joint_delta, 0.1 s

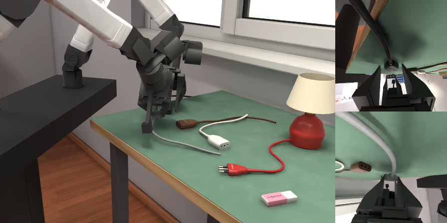R joints 45 44 82 17 56 -35, 395 140 34, -4 75 -66, -100 -4 1, 34. L joints -7 24 114 45 45 -94, 396 248 15, 5 -71 -70, 100 7 0, 56. Camera 608 -708 353, -20 92 -34, 97 22 3

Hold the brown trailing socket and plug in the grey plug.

R499492501510498499490 L500494494519501500500
